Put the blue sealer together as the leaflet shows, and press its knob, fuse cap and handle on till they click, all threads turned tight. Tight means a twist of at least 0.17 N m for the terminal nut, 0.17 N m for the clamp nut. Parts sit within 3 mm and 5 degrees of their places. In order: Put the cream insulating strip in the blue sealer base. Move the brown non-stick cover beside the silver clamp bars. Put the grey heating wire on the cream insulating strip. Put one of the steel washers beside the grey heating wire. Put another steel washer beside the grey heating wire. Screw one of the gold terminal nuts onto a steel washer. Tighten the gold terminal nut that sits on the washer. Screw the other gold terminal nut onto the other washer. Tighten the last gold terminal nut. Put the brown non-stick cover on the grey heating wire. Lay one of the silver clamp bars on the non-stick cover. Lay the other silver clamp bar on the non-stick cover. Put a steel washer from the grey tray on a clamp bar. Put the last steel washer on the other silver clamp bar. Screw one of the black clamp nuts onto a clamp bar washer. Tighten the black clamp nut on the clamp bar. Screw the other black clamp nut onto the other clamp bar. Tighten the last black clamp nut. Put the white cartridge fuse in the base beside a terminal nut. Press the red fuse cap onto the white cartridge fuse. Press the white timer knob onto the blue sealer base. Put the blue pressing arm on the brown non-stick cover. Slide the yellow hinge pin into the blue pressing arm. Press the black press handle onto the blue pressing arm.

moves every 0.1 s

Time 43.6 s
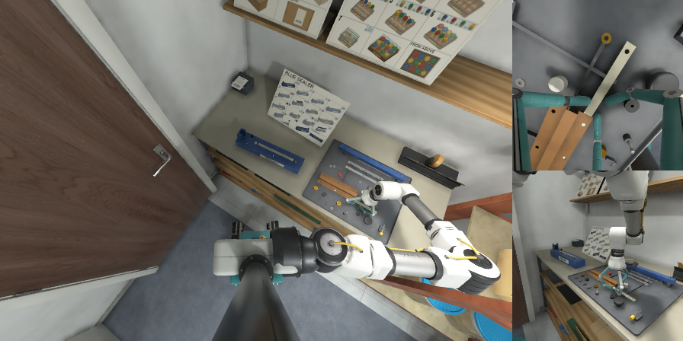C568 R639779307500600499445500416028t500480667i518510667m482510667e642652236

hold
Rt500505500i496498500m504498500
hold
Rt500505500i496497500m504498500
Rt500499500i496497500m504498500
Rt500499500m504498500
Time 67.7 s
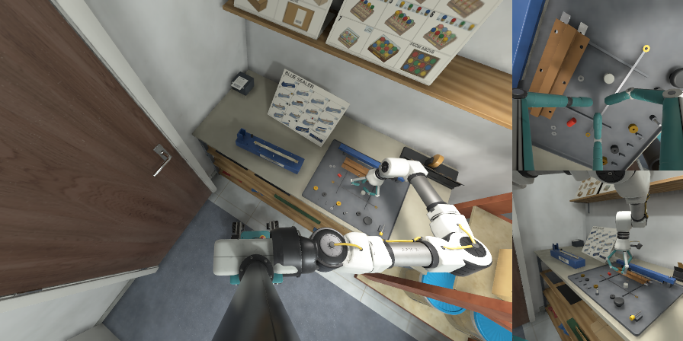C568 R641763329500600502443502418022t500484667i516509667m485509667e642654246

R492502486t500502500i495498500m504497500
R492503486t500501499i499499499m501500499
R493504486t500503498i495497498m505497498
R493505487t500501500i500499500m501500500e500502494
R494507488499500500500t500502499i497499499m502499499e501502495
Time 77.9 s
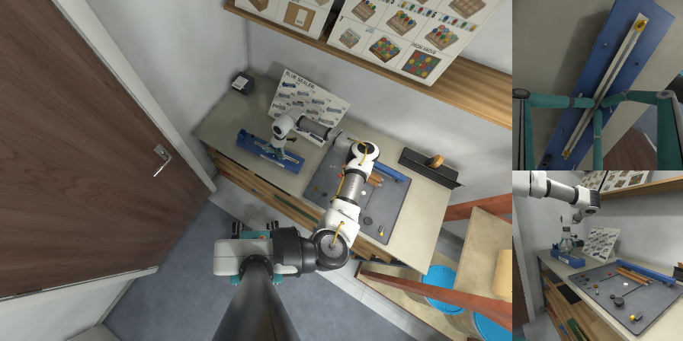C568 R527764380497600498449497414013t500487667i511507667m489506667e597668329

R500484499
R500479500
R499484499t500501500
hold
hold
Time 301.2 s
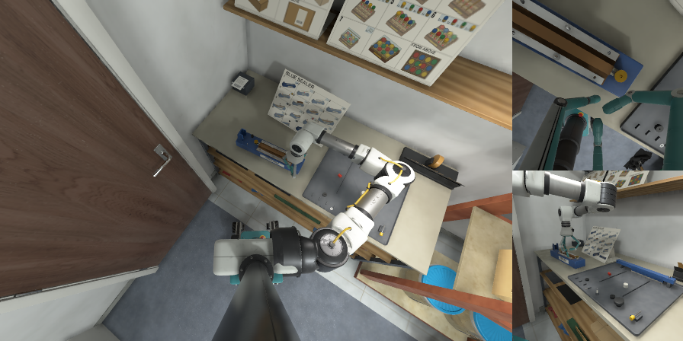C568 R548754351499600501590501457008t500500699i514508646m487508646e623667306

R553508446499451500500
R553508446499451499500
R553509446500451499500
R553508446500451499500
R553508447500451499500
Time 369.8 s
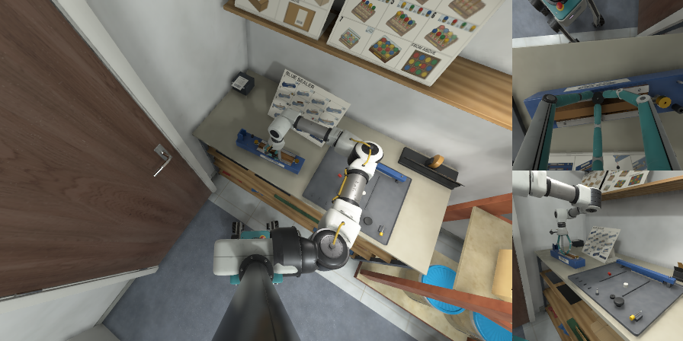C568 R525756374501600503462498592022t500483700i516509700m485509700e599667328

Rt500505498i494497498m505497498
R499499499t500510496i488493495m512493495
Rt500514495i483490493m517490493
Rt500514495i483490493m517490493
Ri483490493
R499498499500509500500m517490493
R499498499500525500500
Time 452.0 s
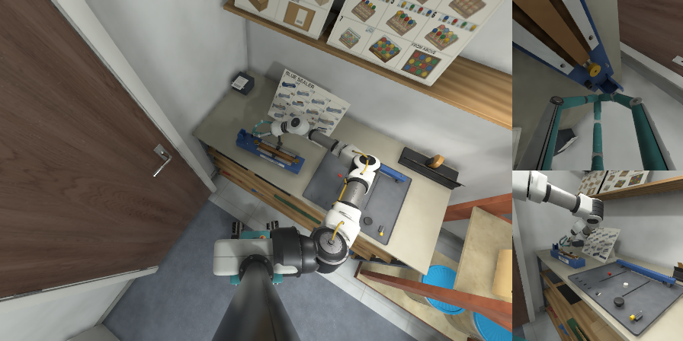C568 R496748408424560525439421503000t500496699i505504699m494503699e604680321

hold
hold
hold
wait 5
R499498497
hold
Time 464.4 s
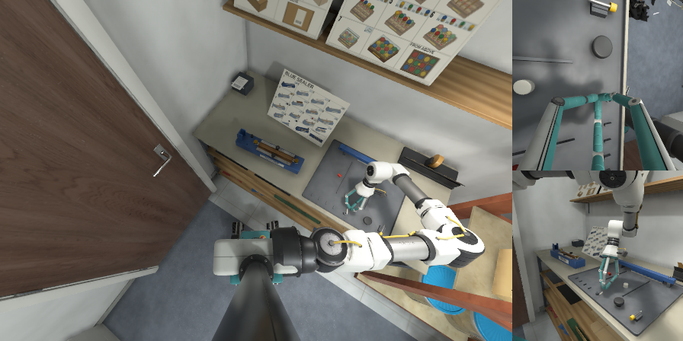C568 R627768300496594467415479452000t500495700i505503700m495503700e642654247

R494496486537480499500i493496497
R495497492523488500500
R497497497510495500500
hold
Rm505497498
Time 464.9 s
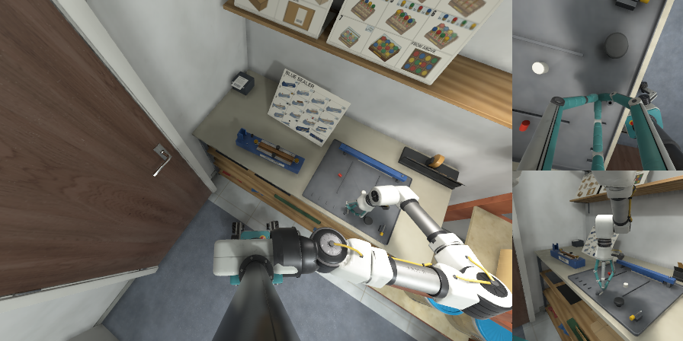C568 R627766299500600500425500434000t500495700i505503700m495503700e639648223

hold
Rt500504498
R498499500t500490503i505503502m493504503
Rt500469506i530518507m473515506
Rt500435506i561536505m438536505
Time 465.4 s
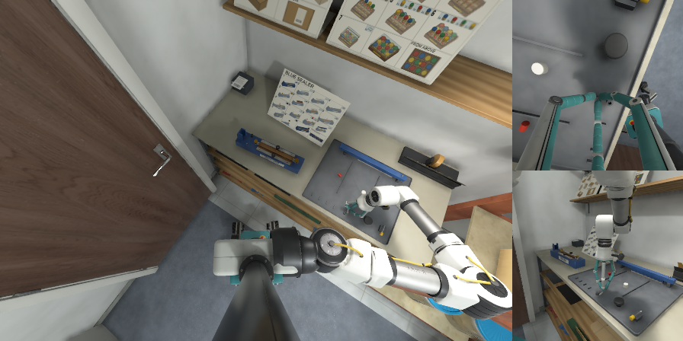C568 R627766299500600500425500434021t500482703i514509704m486509703e639648223

Rt500428498i567539497m434538497
Rt500456496i547527492m452528493
Rt500474493i522512493
Ri507503497
hold
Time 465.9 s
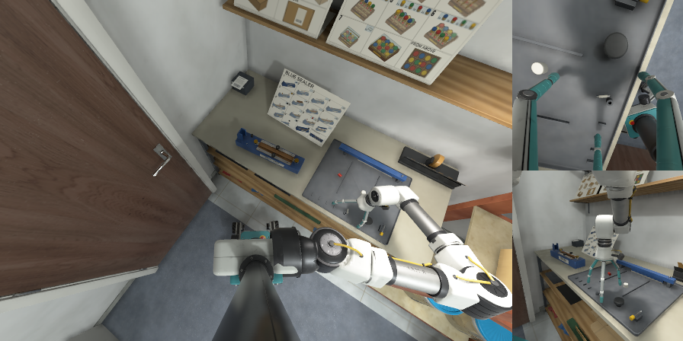C568 R626766299500600500425500434175t500406700i583548700m417548700e639648223

R499499500t500502500i498498500m502498500
R499499500500498500500t500509500i493496500m507496499
R499499500500496500500t500512500i490494500m509494499
R499499499500495500500t500511499i491495499m508495499
R499499499500495500500t500512500i491495500m509494500
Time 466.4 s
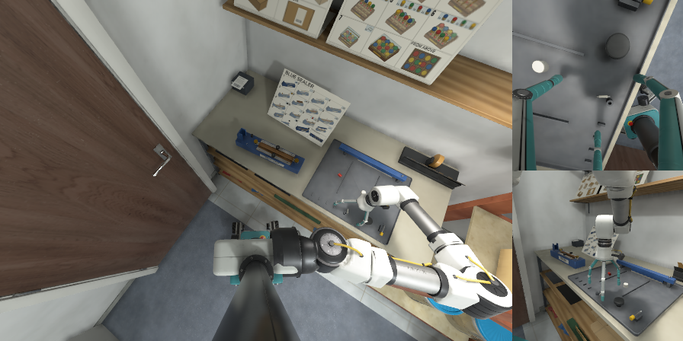C568 R626766299500600500427500432157t500416699i574543700m426543700e639648224

R499499499500495500500t500513500i490495500m510494500
R499499500500494500500t500513500i490494500m511494500
R498499500500494500500t500512500i490494500m510494500
R498499499500494500500t500513500i490494500m511494500
R498499499500494500500t500513500i490494500m511494500
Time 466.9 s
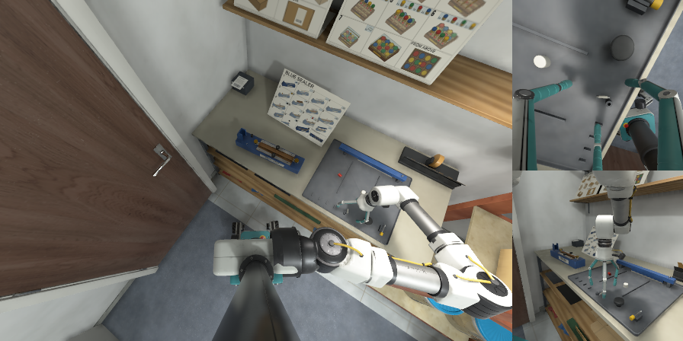C568 R626767299500600500434500425115t500439699i557533700m443532699e639647224

R499499499500495500500t500512500i490494500m511494500
R499499499500495500500t500512500i490494500m511494500
R499499499500495500500t500512495i490494500m511494500
R499499499500494500500t500512486i490494500m510494497
R499499499500494500500t500512475i490494491m510494486
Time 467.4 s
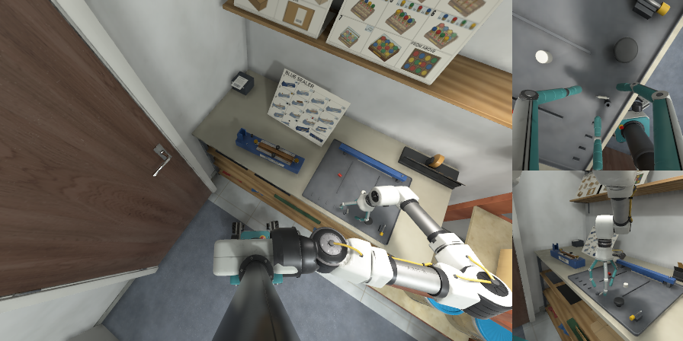C568 R626767299500600500440500420075t500460693i541523700m461523699e639647224

R499499499500494500500t500512475i489494481m510494477
R499499499500495500500t500511484i490494471m510494473
R499499499500495500500t500510494i491495478m509495483
R499499500500495500500i492495488m508495492
R498499500500494500500t500506500i492495497m507496498
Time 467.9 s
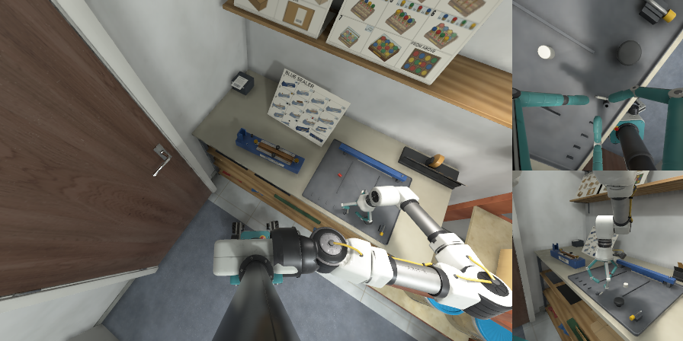C568 R626767299500600500447500415036t500478668i523513668m478513668e639647224

R498499500500494500500t500505500i495497499
R498499499500494500500i495498500m505497500
R499499499500494500500t500501499i499500499m501499499
R499499499501495500500t500503498i496498498m504498498
R499499499501495499500t500501500i498499500m502499500
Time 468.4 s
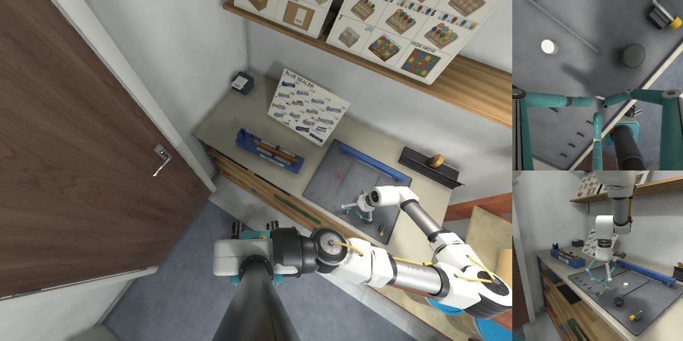C568 R626767299499600500454500411023t500483667i516510667m484509667e639647224

R499499499500495499500t500501500i498499500m502499500
R499499500500494500500t500503499i496498499m504498499
R499499500500494500500t500499501i499500501m500500501e500504500
R499499500500494500500
R498499499500495500500t500498501
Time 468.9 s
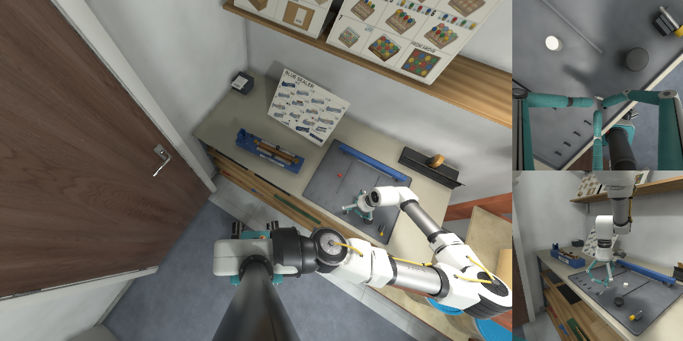C568 R626767299500600500462500408018t500484668i513508667m487507667e639647224

R498499499500495500500i501500500
R499499499500494500500
R499499499500494500500
R499499499500494500500
R499499499500495500500
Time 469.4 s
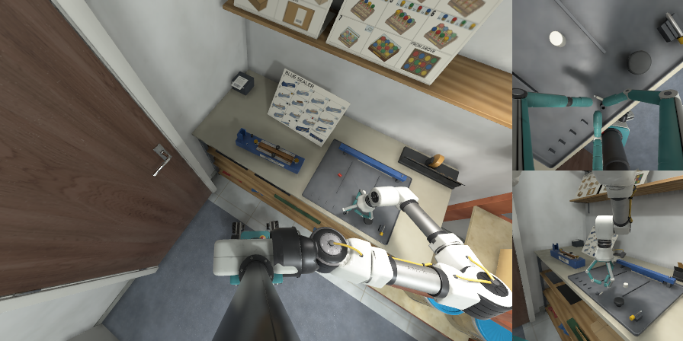C568 R626767298500600500470500405019t500484667i514508668m486508668e639647224

R499499500500495500500
R499499500500495500500
R498499500500494500500
R498499499500494500500
R498499499500494500500
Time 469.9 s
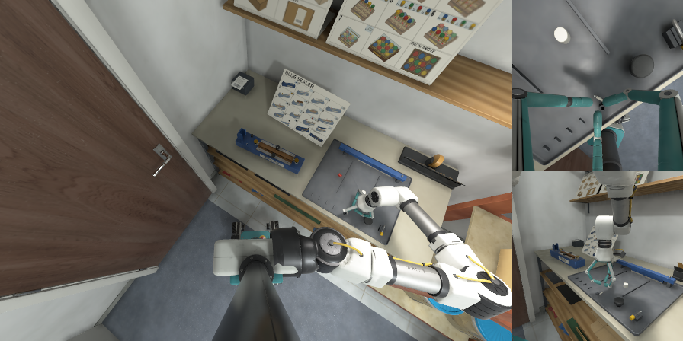C568 R626767298500600500477500403019t500484667i514508668m486508668e639647224

R499499499500495500500
R499499499500495500500
R499500499500495500500
R499499500500494500500
R499499500500494500500
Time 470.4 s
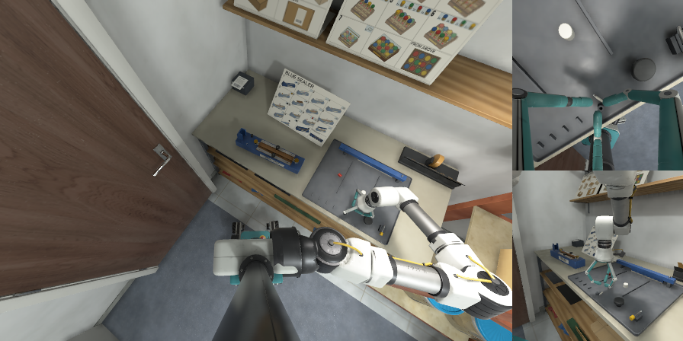C568 R626768298499600500486500401019t500484667i514508668m486508668e639647224

R499499500500494499500
R498499499500495499500
R498499499500495500500
R499499499500495500500
R499499499500496500500
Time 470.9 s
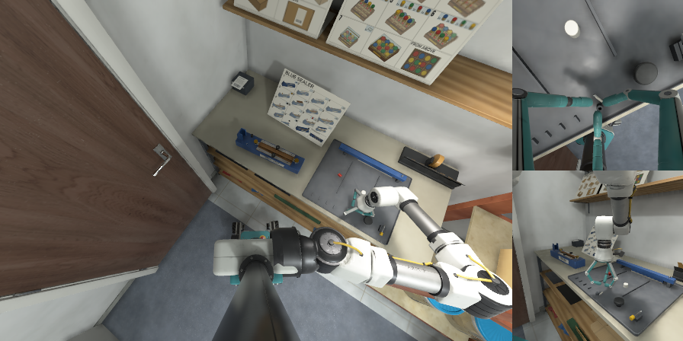C568 R626768298500600500494500400019t500484667i514508668m486508668e639647224

hold
hold
hold
hold
R499499500500498500500
R499499499500496500500
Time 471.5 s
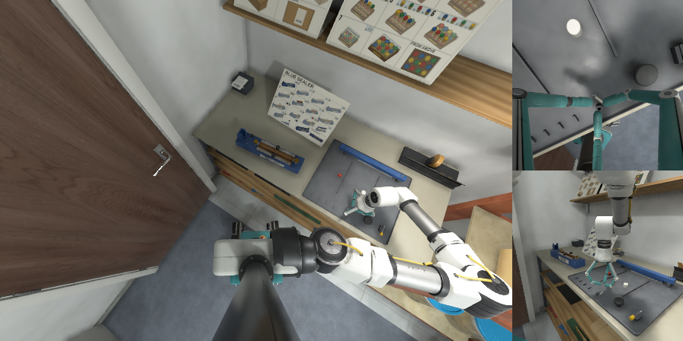C568 R626768298500600500497500400019t500484667i514508668m486508668e639646224

R499499499500495500500
R499499499500495500500
R499499500500495500500
R499499500500494500500e500503498
R498499500500494500500
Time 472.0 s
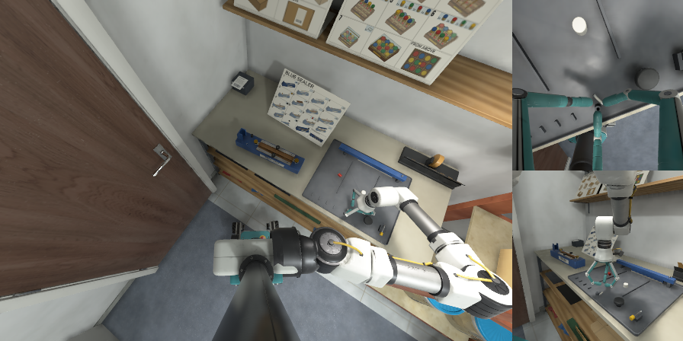C568 R626768298500600500505500400019t500484667i514508668m486508668e639646224

R498499499500494500500
R498499499500495500500
R499499499500495500500
R499499499500495500500
R499499499501494500500
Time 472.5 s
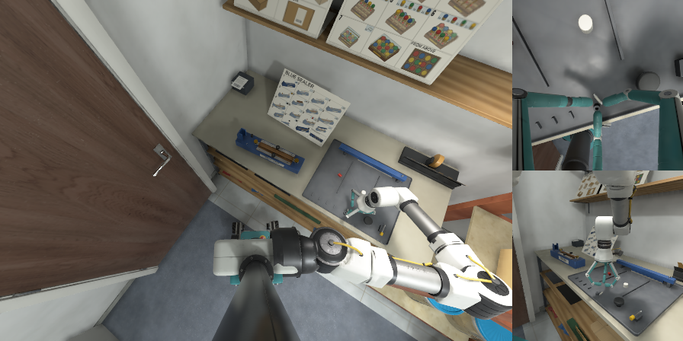C568 R626768298500600500513500401019t500484667i514508668m486508668e639647224

R499499500501494500500
R499499499500494500500
R499499499500494500500
R499499499500495500500
R498499500500495500500
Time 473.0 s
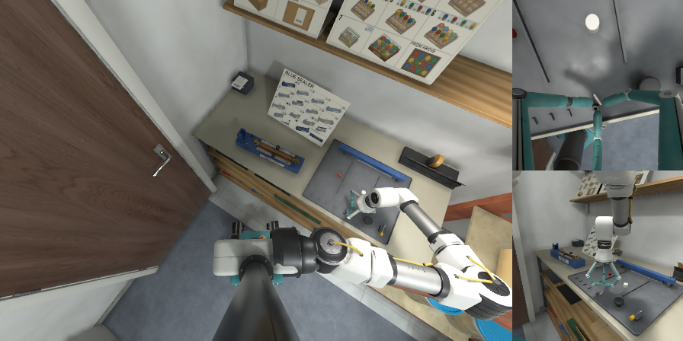C568 R626768298499600500521500402019t500484667i514508668m486508668e639646224

R498499499500495500500
R498499500500494500500
R499499499500494500500
R499499499500494500500
R499499499500495499500
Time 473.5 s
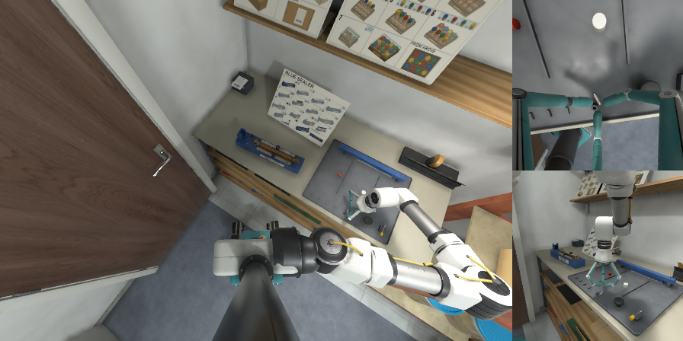C568 R626768297499600500530500405019t500484667i514508668m486508668e639646224

R499499500500495499500
R499499500500494500500
R499499500500494500500
R499499499500494500500
R498499499500495500500
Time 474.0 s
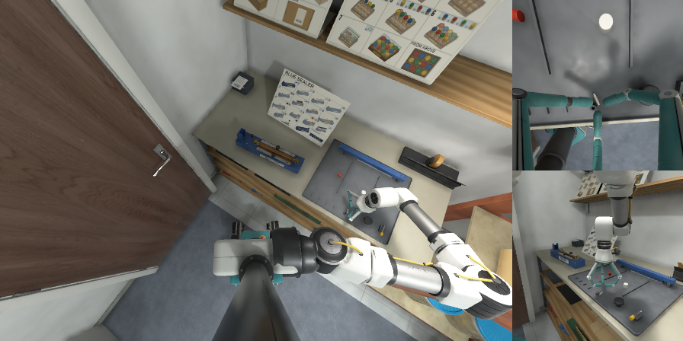C568 R626768297500600500538500408019t500484667i514508668m486508668e639646224

R498499499500495500500
R499499500500495500500
R499499500500494500500
R499499499500494500500
R499499499500494500500
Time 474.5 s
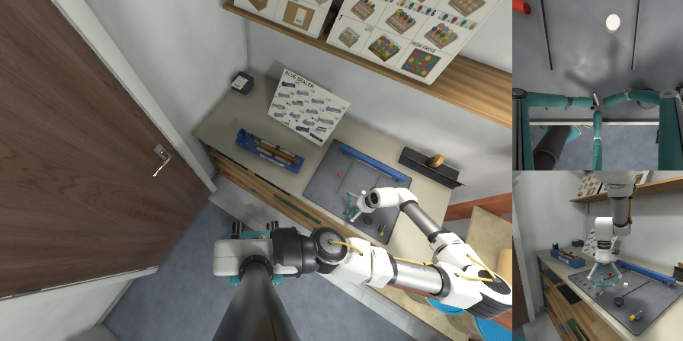C568 R626768297500600500546500411019t500484667i514508668m486508668e639646224

R499499499500495500500
R499499499500495500500e500502499
R498499499500494500500e500503499
R498499499500494500500
R498499500500494500500
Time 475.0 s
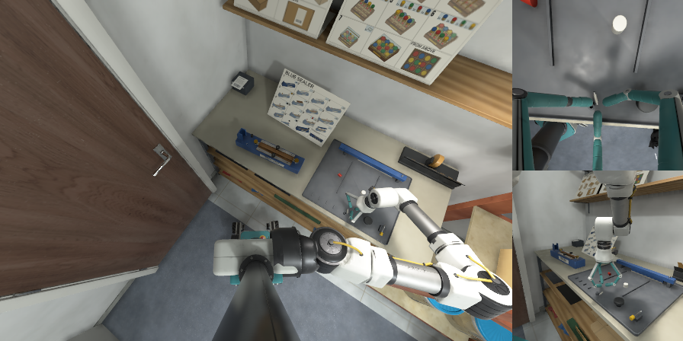C568 R626768297500600500552500415019t500484667i514508668m486508668e639646224

R499500500500495500500
R499500499500495500500
R499499499500495500500
R499499499500494500500
R499499500500494500500
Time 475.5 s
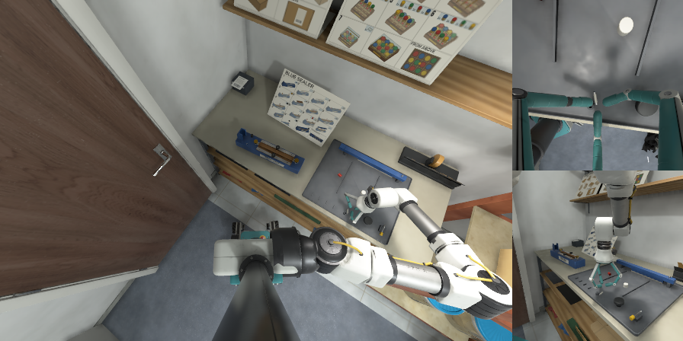C568 R626769297499600500560500420019t500484667i514508668m486508668e639646224

R499499499500494499500
R498499499500495499500
R498499499500495500500
R499499499500494500500
R499499500500494500500
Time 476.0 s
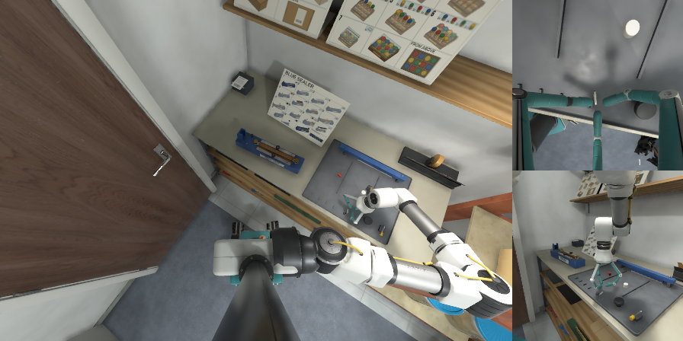C568 R626769297500600500566500425019t500484667i514508668m486508668e639646225

R499499500500495500500
R499499500500497500500
R499499499
hold
hold
R499499500500498500500
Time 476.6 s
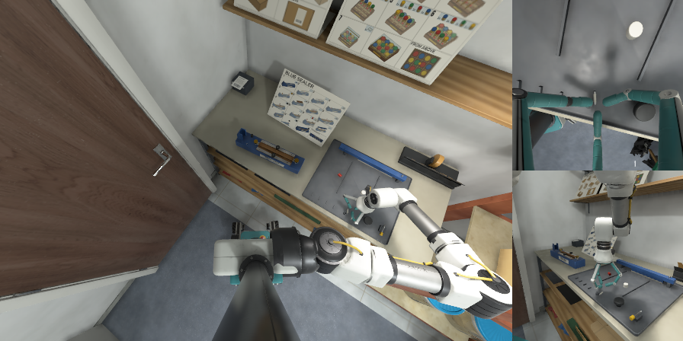C568 R626769297500600500569500428019t500484667i514508668m486508668e639646225

R499499500500496500500
R499499500500494500500
R498499499500494500500
R498499499500494500500
R498499499501495500500
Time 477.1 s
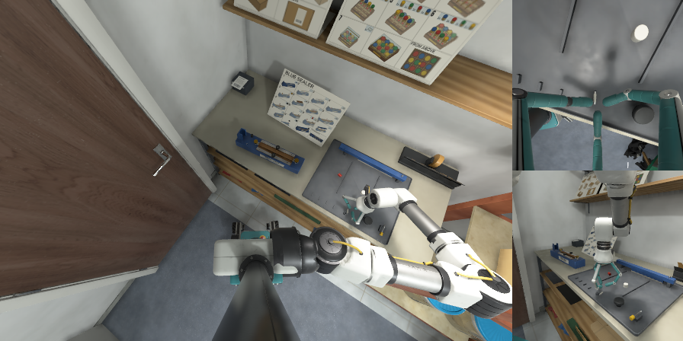C568 R626769297500600499575500434019t500484667i514508668m486508668e639646225

R499499500501495500500
R499499499500495500500
R499499499500494500500
R499499500500494500500e500503499
R499499500500494500500
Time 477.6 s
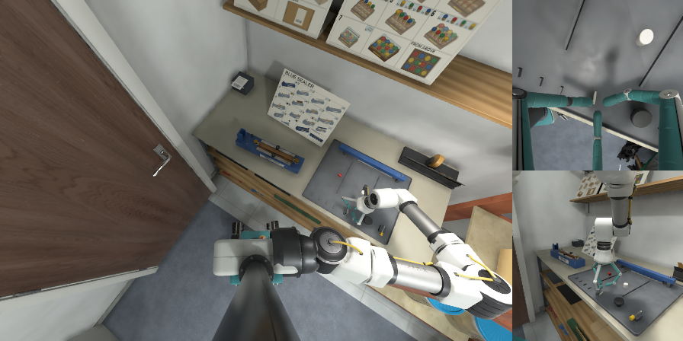C568 R626769297500600500580500440019t500484667i514508668m486508668e639645224

R499499499500495500500
R498499499500495500500
R498499499500494500500
R498499499500494500500
R499499499500494500500
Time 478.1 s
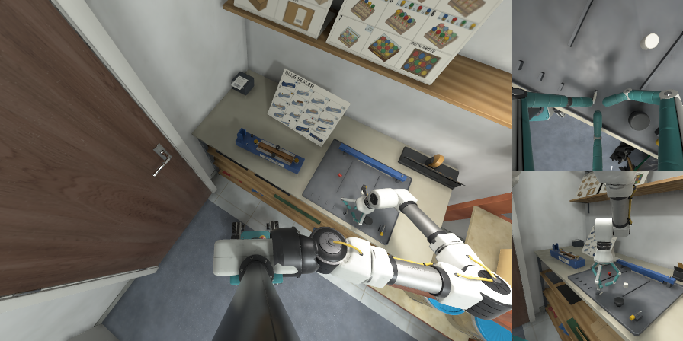C568 R626769297499600500585500447019t500484667i514508668m486508668e639646224

R499499500500495500500
R499499500500495499500
R499499500500495499500
R498499499500494500500
R499499499500494500500
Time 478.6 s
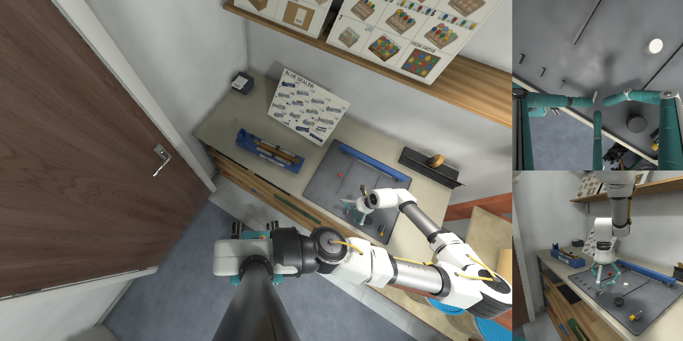C568 R626769297500600500589500454019t500484667i514508668m486508668e639645225

R499499499500494500500
R499499499500495500500
R499499500500495500500
R499499500500495500500
R499500500500494500500
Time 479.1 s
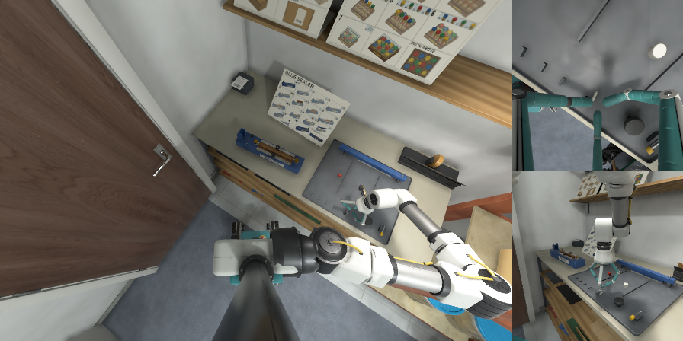C568 R626769296500600500592500461019t500484667i514508668m486508668e639645225

R498501499500495500500
R498501499500495500500
R498502499500495500500
R499503499500495500500
R499504499500496500500
